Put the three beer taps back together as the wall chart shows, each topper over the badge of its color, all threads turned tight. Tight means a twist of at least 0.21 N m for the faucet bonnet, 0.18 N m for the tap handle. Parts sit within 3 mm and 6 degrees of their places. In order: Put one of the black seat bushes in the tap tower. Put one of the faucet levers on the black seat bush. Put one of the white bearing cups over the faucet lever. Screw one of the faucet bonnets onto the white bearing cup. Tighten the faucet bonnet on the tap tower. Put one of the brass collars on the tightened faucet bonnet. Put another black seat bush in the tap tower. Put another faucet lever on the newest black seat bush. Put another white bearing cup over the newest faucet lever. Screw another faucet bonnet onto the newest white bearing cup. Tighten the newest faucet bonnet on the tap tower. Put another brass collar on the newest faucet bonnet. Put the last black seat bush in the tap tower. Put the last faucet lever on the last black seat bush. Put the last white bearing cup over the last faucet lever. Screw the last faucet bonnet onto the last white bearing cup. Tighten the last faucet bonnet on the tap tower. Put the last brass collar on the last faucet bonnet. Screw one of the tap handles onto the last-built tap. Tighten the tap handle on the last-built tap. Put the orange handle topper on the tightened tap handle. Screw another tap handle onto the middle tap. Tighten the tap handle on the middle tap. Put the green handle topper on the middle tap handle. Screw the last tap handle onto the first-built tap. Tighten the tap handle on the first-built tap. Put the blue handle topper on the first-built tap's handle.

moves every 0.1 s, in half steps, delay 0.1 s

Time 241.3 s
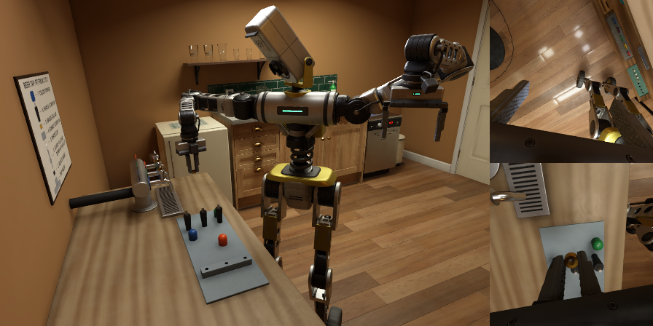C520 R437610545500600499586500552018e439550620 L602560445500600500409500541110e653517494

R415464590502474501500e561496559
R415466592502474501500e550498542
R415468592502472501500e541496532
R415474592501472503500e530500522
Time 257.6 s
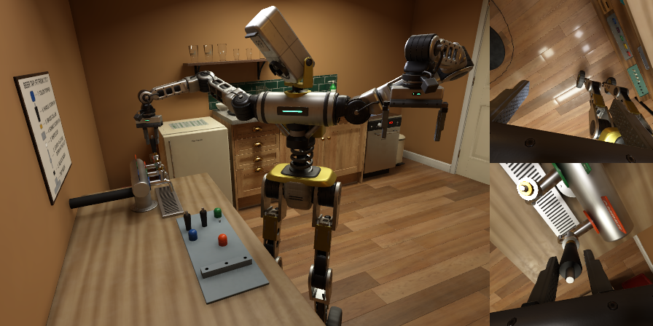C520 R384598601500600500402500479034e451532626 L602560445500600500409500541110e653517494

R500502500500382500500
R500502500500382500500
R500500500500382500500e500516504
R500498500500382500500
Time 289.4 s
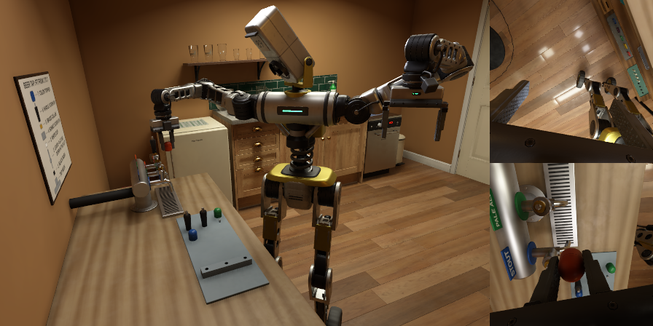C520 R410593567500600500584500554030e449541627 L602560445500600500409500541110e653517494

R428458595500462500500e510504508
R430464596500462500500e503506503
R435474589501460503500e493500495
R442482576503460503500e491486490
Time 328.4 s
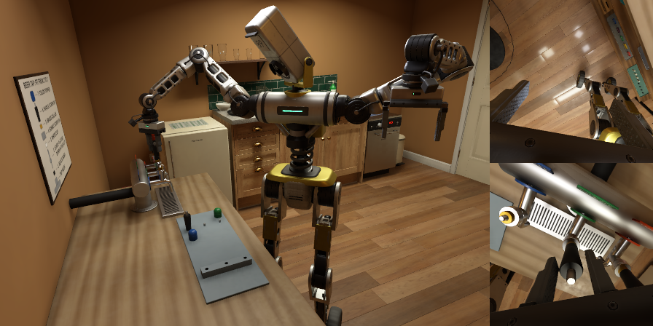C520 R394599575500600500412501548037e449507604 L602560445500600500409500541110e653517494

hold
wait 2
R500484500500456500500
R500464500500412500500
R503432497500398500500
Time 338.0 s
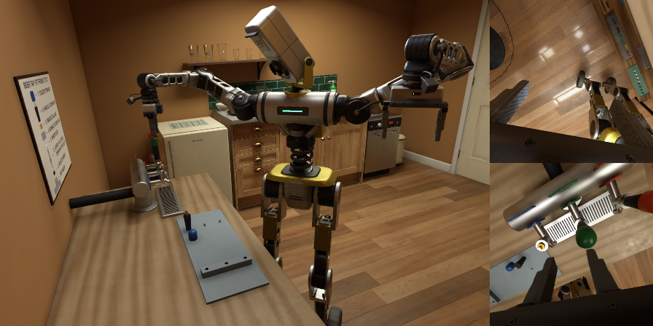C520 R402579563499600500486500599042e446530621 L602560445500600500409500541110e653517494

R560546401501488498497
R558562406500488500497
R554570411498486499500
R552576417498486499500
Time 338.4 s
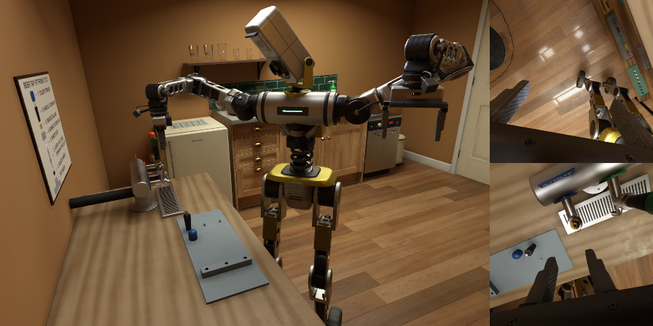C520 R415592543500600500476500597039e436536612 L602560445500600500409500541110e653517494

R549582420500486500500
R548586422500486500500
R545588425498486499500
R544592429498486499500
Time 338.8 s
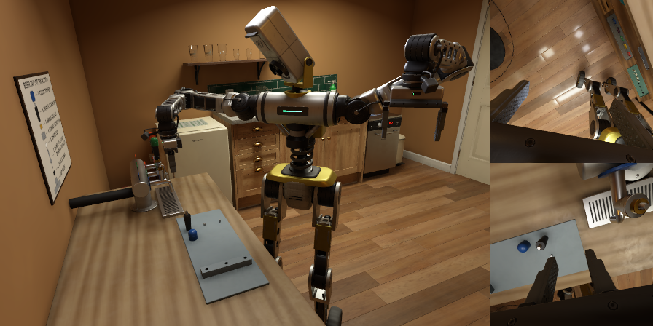C520 R426610525500600500466500594039e425552597 L602560445500600500409500541110e653517494

R542594434500488500500
R537588441500488500500
R530578449498486499500
R521556467497486501500
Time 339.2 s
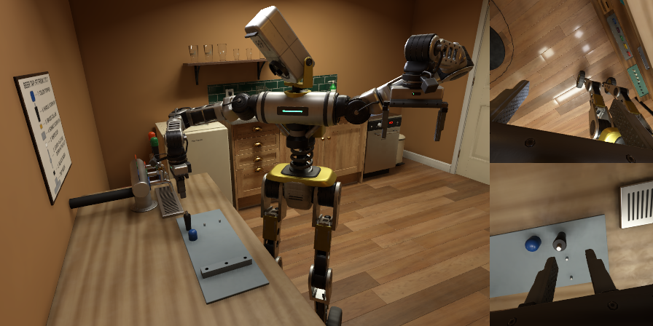C520 R434630512500600500457500590039e423571583 L602560445500600500409500541110e653517494

R513534481499488502500
R505514491500492500500
hold
R500500500
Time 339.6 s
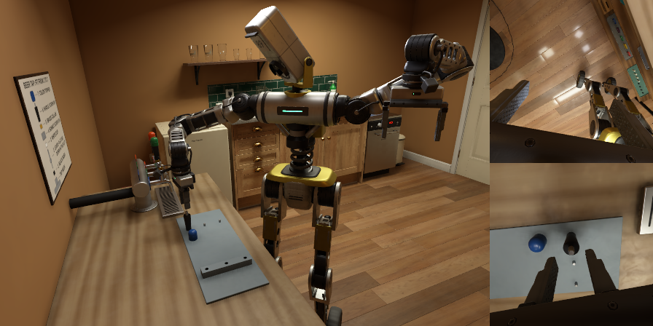C520 R436634510500600500452500588039e424575581 L602560445500600500409500541110e653517494

hold
R500504500
R500518500
R500538500
R500552500
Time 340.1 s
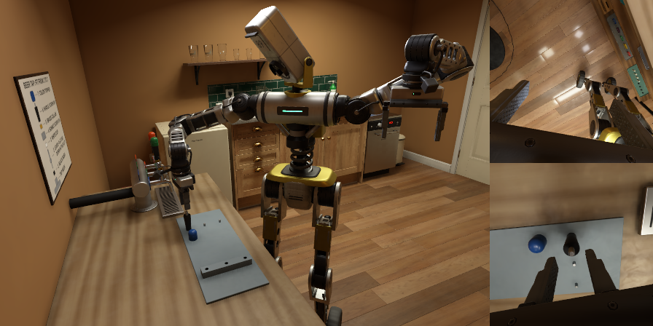C520 R436637510500600500452500588039e424576580 L602560445500600500409500541110e653517494

R500556500e504514495
R500550500
R500538500
R500520500
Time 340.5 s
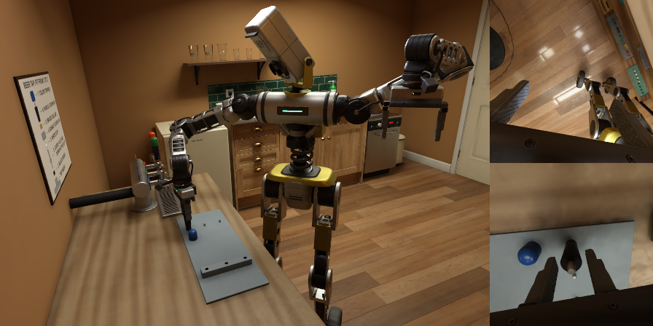C520 R436649509500600500452500587039e425580579 L602560445500600500409500541110e653517494

R500506500
hold
hold
R500498500500500500461
hold
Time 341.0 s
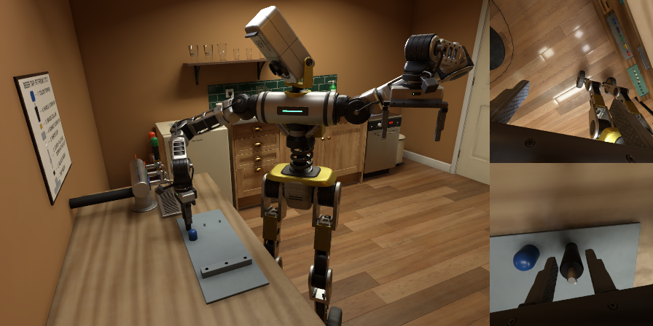C520 R436650510500600500452500587039e425580579 L602560445500600500409500541110e653517494

hold
hold
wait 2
R500484500
R500464500
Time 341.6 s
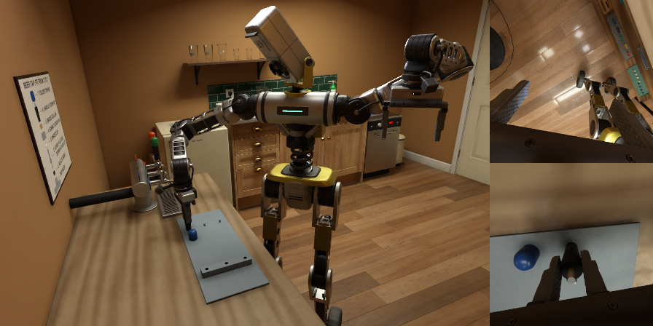C520 R436650510500600500452500587026e425579580 L602560445500600500409500541110e653517494

R496436505500498500500
R491410512
R481392523500498500500
R472386536
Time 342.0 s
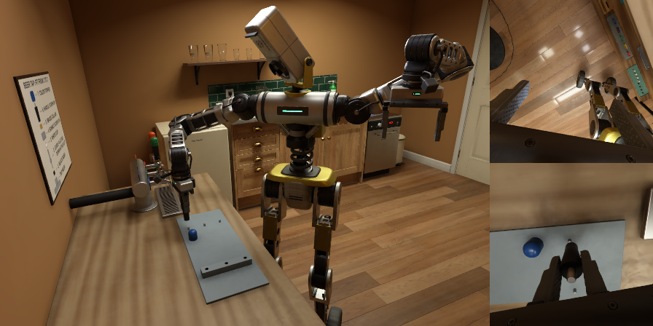C520 R434634511500600500451500587026e423570584 L602560445500600500409500541110e653517494

R464390551500496500500
R457396559
R451402563501498498500
R447408568503498499500
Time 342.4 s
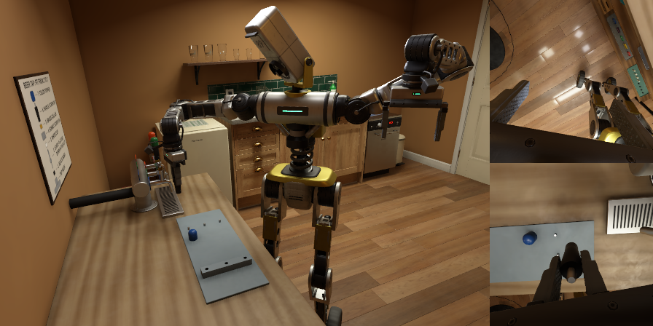C520 R426609523500600499449501586026e425552597 L602560445500600500409500541110e653517494

R442416575502498501500
R440424580500498500500
R439438578500498500500e541452551
R444454571500496500500
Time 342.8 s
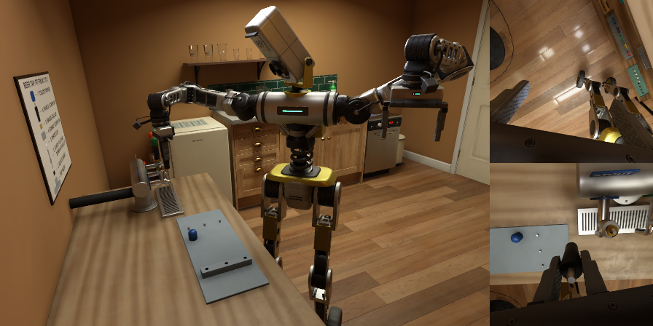C520 R413591539500600499447501585026e434538610 L602560445500600500409500541110e653517494

R460472551
R475486531502498501500
R488496515
hold
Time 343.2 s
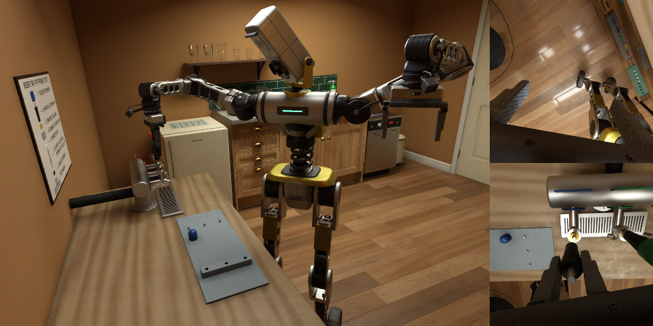C520 R405586549500600499446501584026e437535614 L602560445500600500409500541110e653517494

R500500500
hold
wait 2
R500514500
R500530500
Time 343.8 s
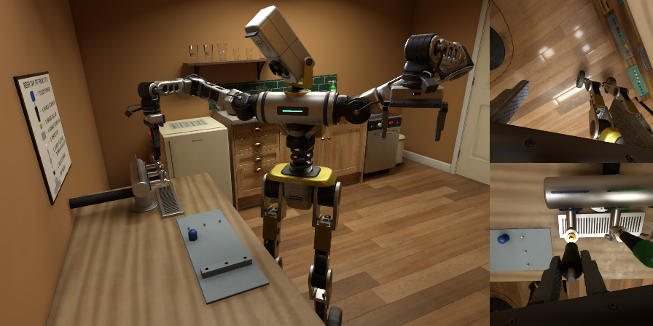C520 R405586549500600500446500584026e438535614 L602560445500600500409500541110e653517494

R500540500
R500542500
R500538500
R500528500
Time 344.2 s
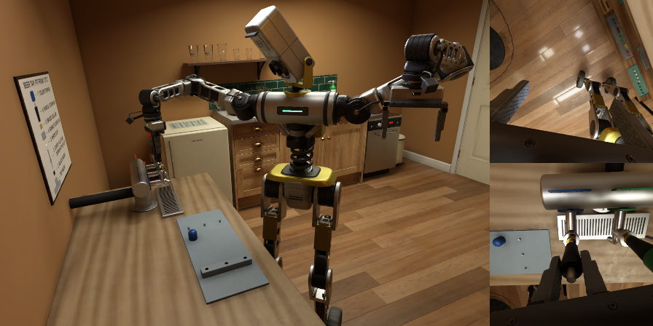C520 R405595549500600500446500584026e437535614 L602560445500600500409500541110e653517494

R500514500
R500504500
hold
hold
R502502501500550500500
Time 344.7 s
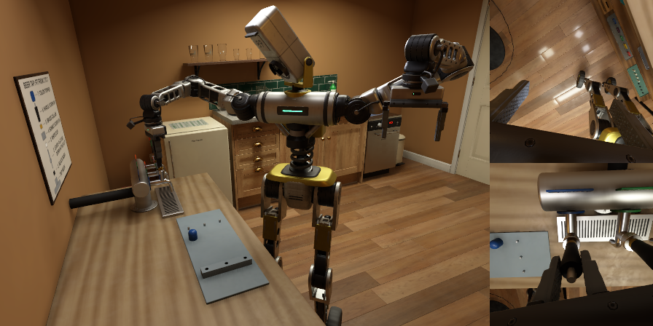C520 R405598549500600500446500584026e437535613 L602560445500600500409500541110e653517494

R502502501500598500500
R501502498500616500500
R501502498500618500500
R501502498500620500500e501496498
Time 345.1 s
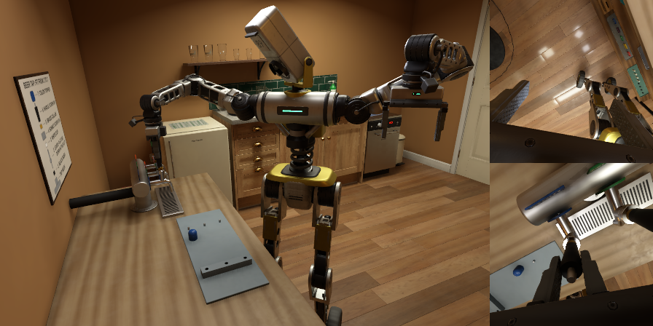C520 R405598549500600500512500599026e438533613 L602560445500600500409500541110e653517494

R501502498500620500500
R501502498500618500500
R501502498500618500500
R501502498500618500500
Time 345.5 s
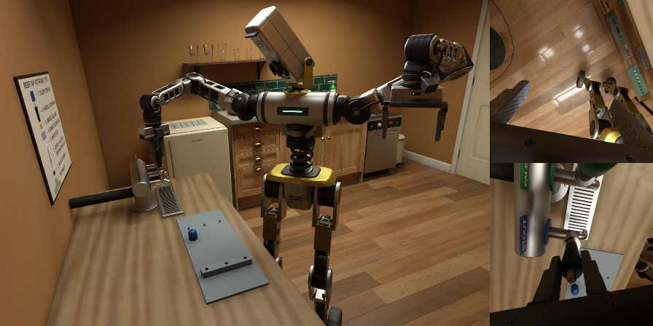C520 R405598549500600500585500553026e438531612 L602559445500600500409500541110e653517494

R501502498500618500500
R501502498500618500500
R499502497500618500500e501490496
R499502497500618500500
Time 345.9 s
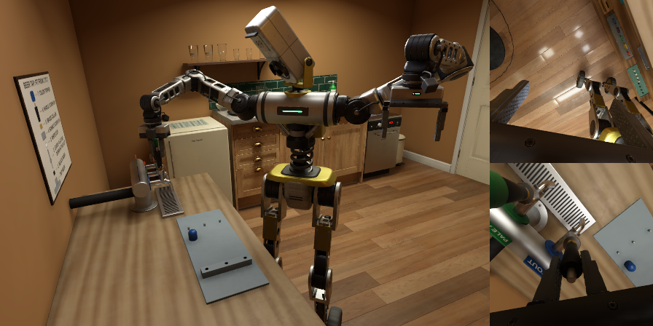C520 R405598549500600500594500466026e439528611 L602560445500600500409500541110e653517494

R499502497498618499500
R498502499500618500500
R498502499500616500500
R498502499500616500500
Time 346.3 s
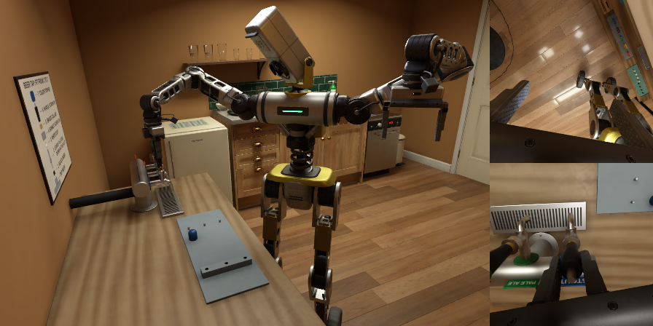C520 R405598549500600500533500406026e440524609 L602560445500600500409500541110e653517494

R498502499500618500500e503482493
R498500499500618500500
R498500499500618500500
R498500499500618500500
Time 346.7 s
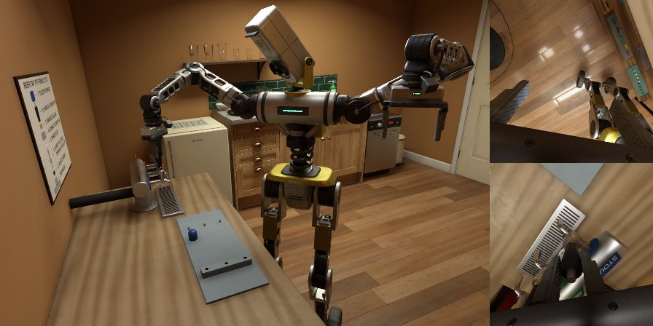C520 R405598549500600500447500415026e441519607 L602560445500600500409500541110e653517494

R500500500500618500500
R499500502500618500500
R500500500500610500500
R500500500500568500500
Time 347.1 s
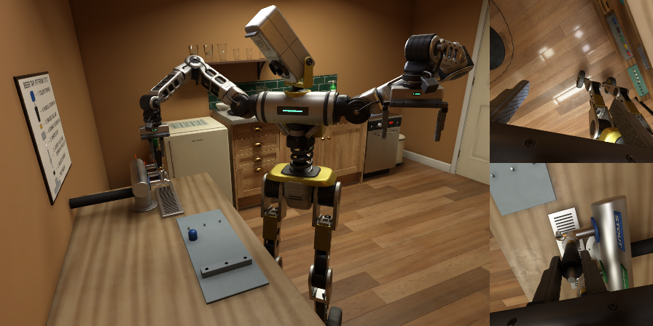C520 R405598549500600500401500487026e443512602 L602560445500600500409500541110e653517494

hold
R499500502500504500500
hold
hold
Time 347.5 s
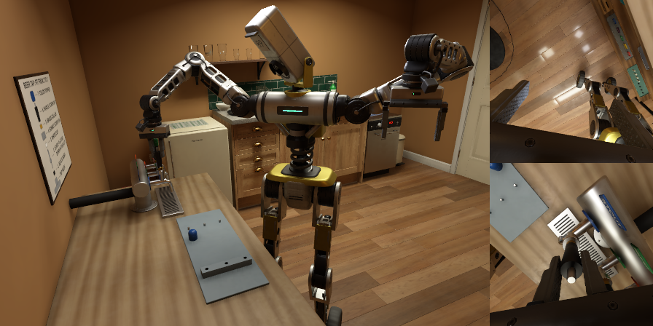C520 R405598549500600500400500508026e443511602 L602560445500600500409500541110e653517494

hold
hold
R500500500500500500510
R500500500500500500508
hold
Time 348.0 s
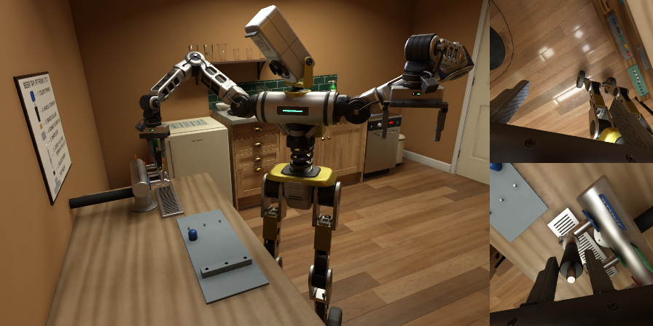C520 R405598549500600500400500508034e443511602 L602560445500600500409500541110e653517494

hold
R500500500500472500500
R500500500500426500500e492528521
R500500500500394500500
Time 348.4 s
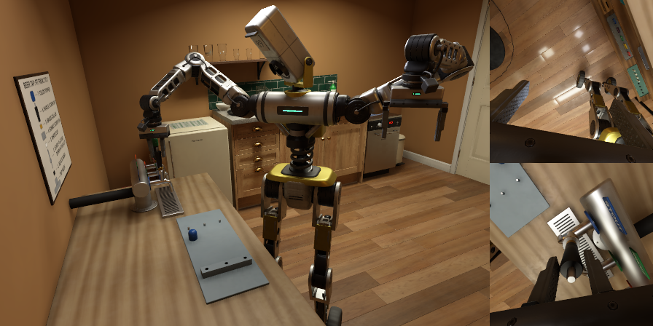C520 R405598549500600500402500481034e442513604 L602560445500600500409500541110e653517494

R500502500500384500500
R500502500500382500500
R500500500500382500500
R500500500499384502500
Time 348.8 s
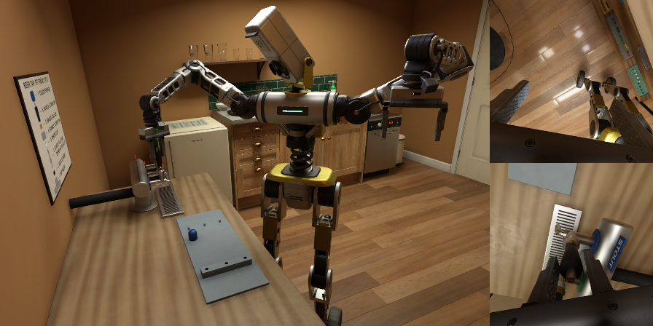C520 R405598549501600500453500412034e440520608 L602560445500600500409500541110e653517494

R500500500499384502500
R500500500500382500500
R500500500500382500500
R500500500500382500500
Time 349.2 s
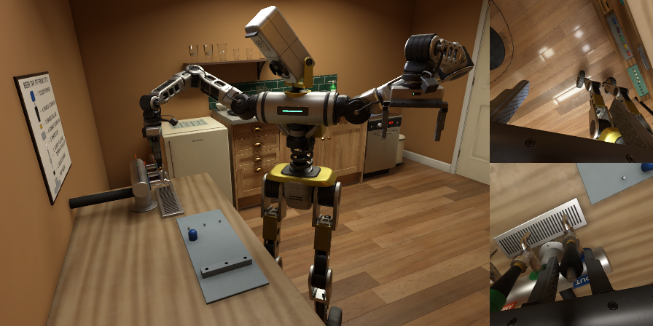C520 R405598549500600500528500404034e440524610 L602560445500600500409500541110e653517494

R500500500500382500500
R500500500500384500500
R500500500499384502500
R500500500499382502500
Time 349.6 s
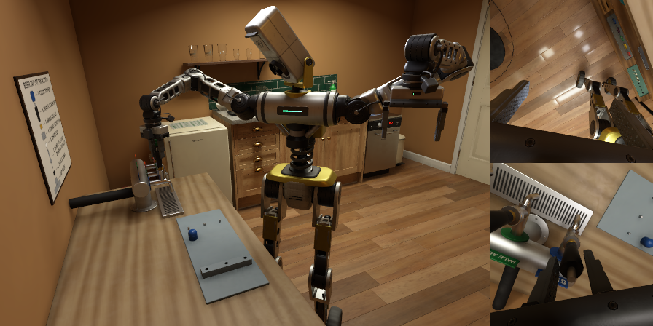C520 R405598549500600500592500462034e439528611 L602560445500600500409500541110e653517494

R500500500500382500500
R500500500500382500500
R500500500500382500500
R500500500500382500500e496520505
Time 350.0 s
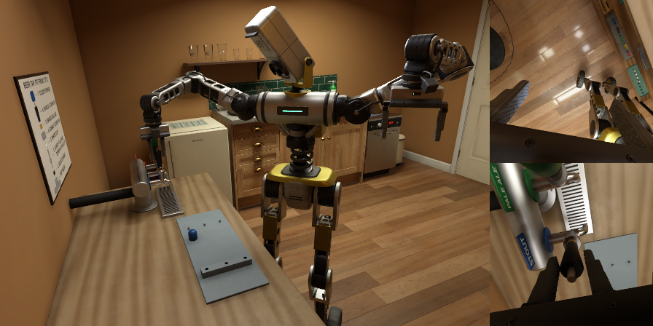C520 R405598549500600500582500558034e438531613 L602560445500600500409500541110e653517494

R500500500500384500500
R500500500500384500500
R500500500502382501500
R500500500500382500500
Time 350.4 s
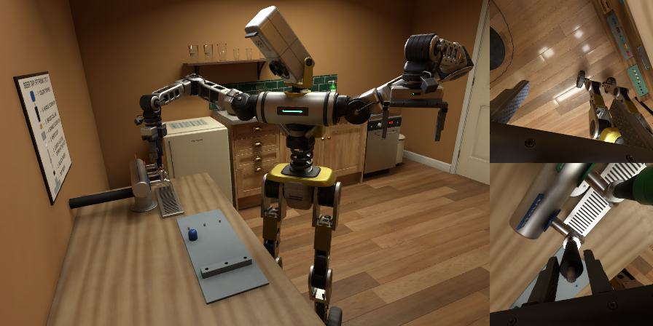C520 R405598549500600500506500600034e437534613 L602560445500600500409500541110e653517494

R500502500500382500500
R500500500500410500500
R500500500500458500500
R500500500500490500500
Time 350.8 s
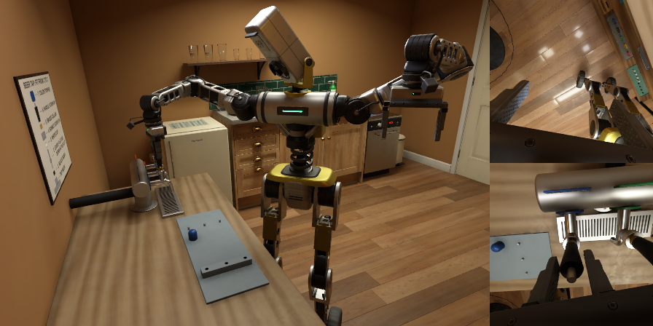C520 R405598549500600500446500584034e437535613 L602560445500600500409500541110e653517494

hold
hold
R500500500500500500466
hold
hold
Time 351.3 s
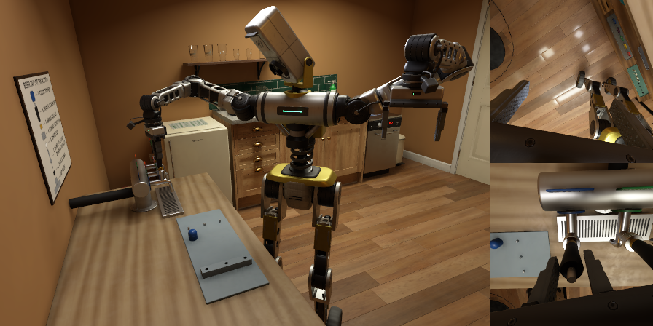C520 R405598549500600500445500584027e437535613 L602560445500600500409500541110e653517494

hold
R500500500502526501500
R500500500502574501500
R500500500500606500500
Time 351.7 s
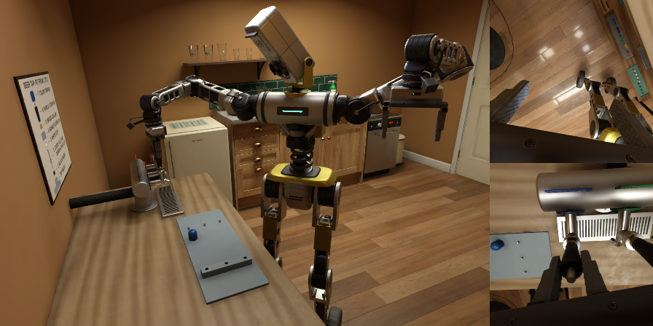C520 R405598549500600500459500591026e437535613 L602560445500600500409500541110e653517494

R500500500500616500500e501494498
R500500500502618501500
R500500500500618500500
R500500500500618500500
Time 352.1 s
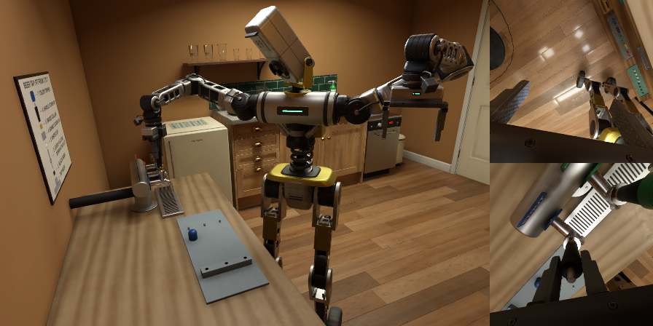C520 R405598549500600500544501590026e438532613 L602559445500600500409500541110e653517494

R500500500501618498500
R500500500501618498500e501494498
R500500500501618498500
R501500498501618498500
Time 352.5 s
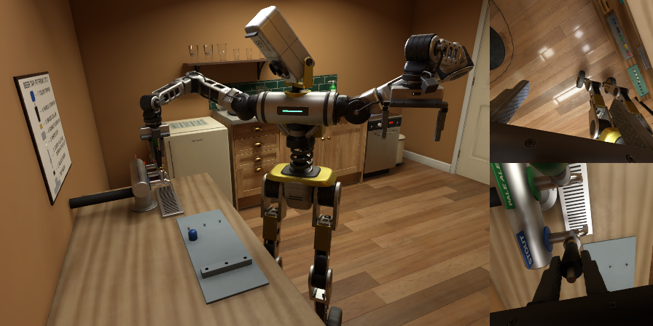C520 R405598549500600500598500521026e438530612 L602560445500600500409500541110e653517494

R501500498500618500500
R501500498500616500500
R500500500499616497500
R500500500498618499500e502488494
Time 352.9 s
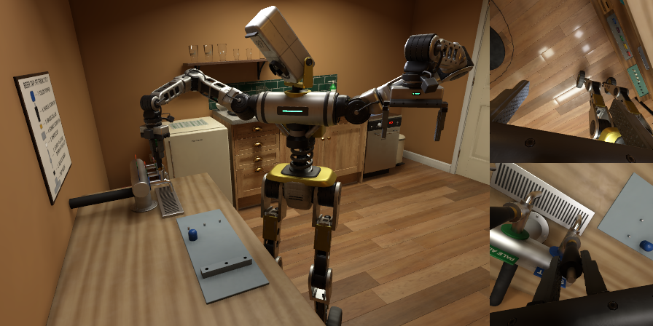C520 R405598549499600500578501438026e439526611 L602560445500600500409500541110e653517494

R501500498500618500500
R501500498498618499500
R501500498498618499500
R501500498498618499500
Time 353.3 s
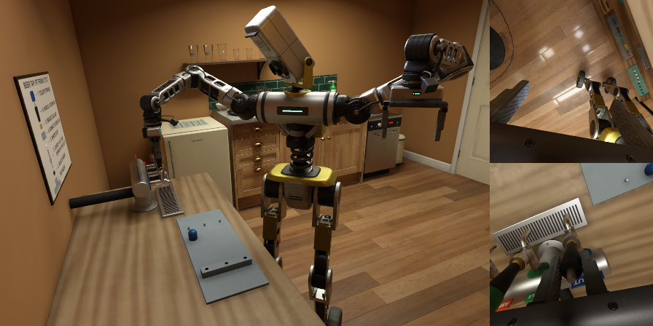C520 R405598549500600500500500400026e440522609 L602560445500600500409500541110e653517494

R500500500498618499500
R498500499498618499500
R498500499500618500500e507478488
R500500500499616502500
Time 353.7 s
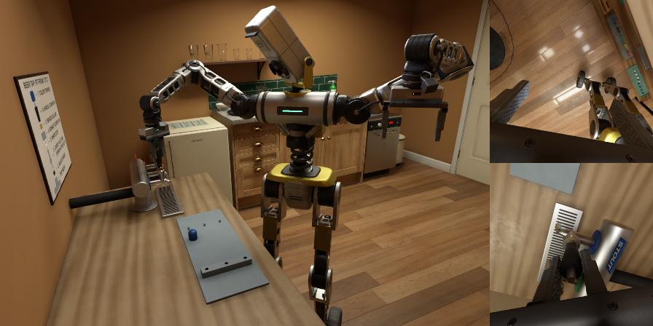C520 R405598549501600500422500438026e441517606 L602560445500600500409500541110e653517494

R500500500499616502500
R500500500500592500500
R500500500500544500500
hold
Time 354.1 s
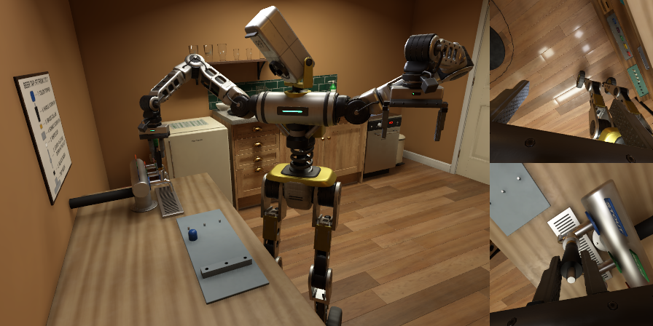C520 R405598549500600499400500506026e443512602 L602560445500600500409500541110e653517494

hold
R500500500502500501510
R500500500502500501507
hold
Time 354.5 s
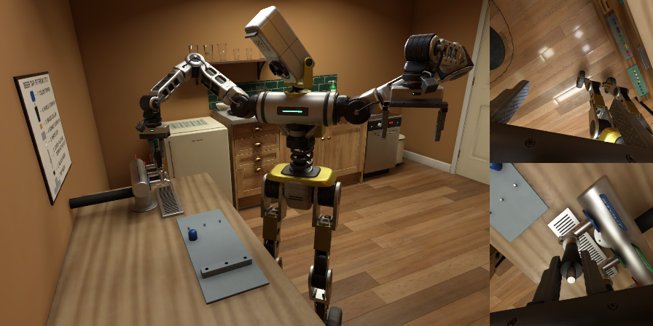C520 R405598549500600500400500507028e443512602 L602560445500600500409500541110e653517494

hold
R500500500500492500500
R500500500500450500500
R500500500500406500500
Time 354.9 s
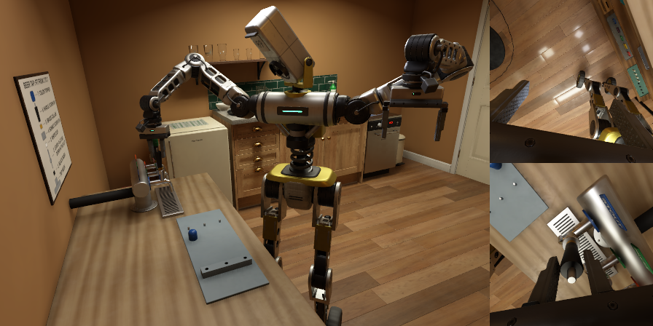C520 R405598549500600500400500500033e442513603 L602560445500600500409500541110e653517494

R500500500500386500500
R500500500500384500500
R500500500500384500500
R500500500500382500500
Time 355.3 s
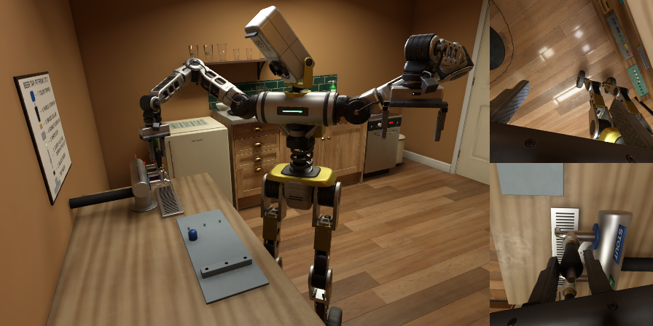C520 R405598549500600500434500425033e441519607 L602560445500600500409500541110e653517494

R500502500500382500500
R500500500500382500500
R500500500500382500500
R500500500500384500500e494526511
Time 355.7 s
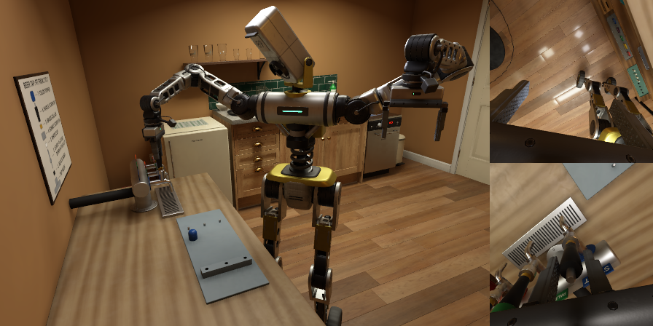C520 R405598549500600500507500400033e440523609 L602560445500600500409500541110e653517494

R500500500500384500500
R500500500500382500500
R499500502500382500500
R500500500500382500500
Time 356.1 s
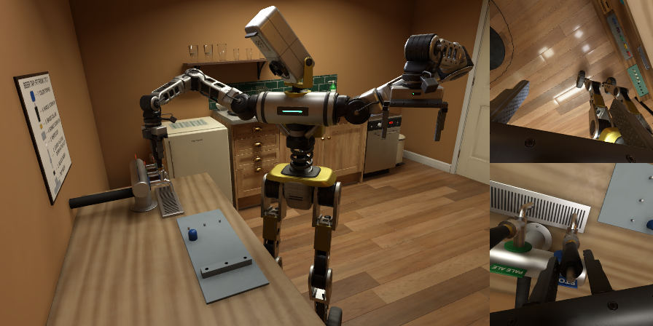C520 R405598549500600500588500452033e438529612 L602560445500600500409500541110e653517494

R500500500500382500500
R500500500500384500500
R500500500500384500500
R500500500500382500500
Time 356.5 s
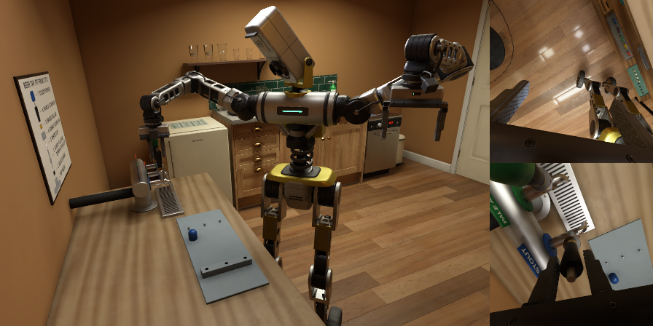C520 R405598549500600500593500538033e438531612 L602560445500600500409500541110e653517494

R500500500500382500500
R500500500500382500500
R500500500500382500500
R500500500500392500500e497516503
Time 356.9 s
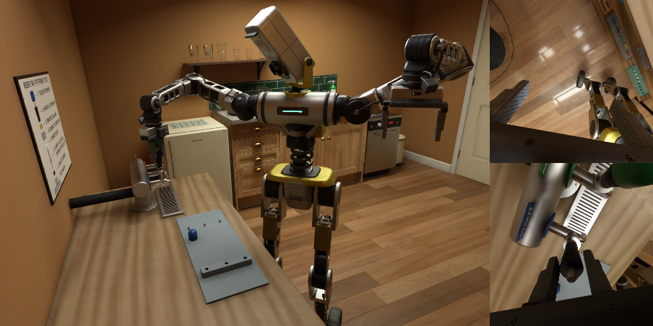C520 R405598549500600500539500592033e438533613 L602560445500600500409500541110e653517494

R500500500500432500500
R500502500500476500500
hold
R500500500
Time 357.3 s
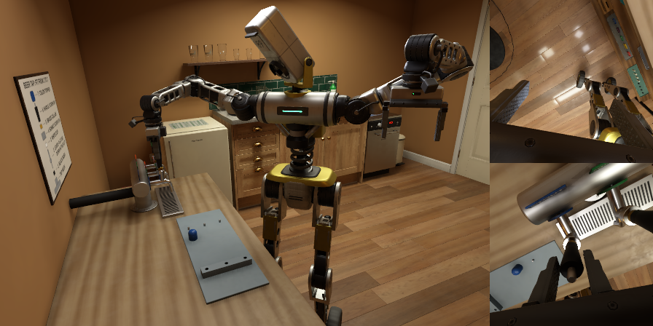C520 R405598549500600500487500599033e437535613 L602560445500600500409500541110e653517494

R500500500500500500467
hold
hold
hold
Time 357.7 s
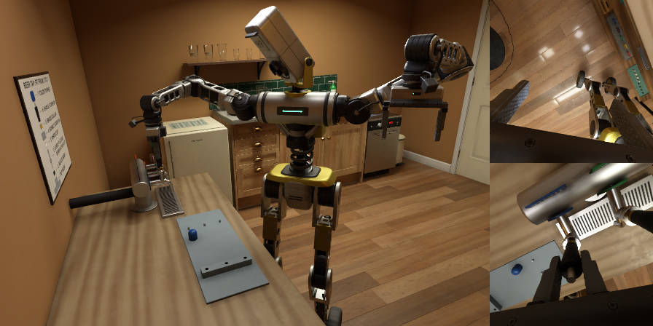C520 R405598549500600499487501599026e437535613 L602560445500600500409500541110e653517494

R500500500500510500500
R500500500500550500500
R500500500500594500500
R500500500500614500500
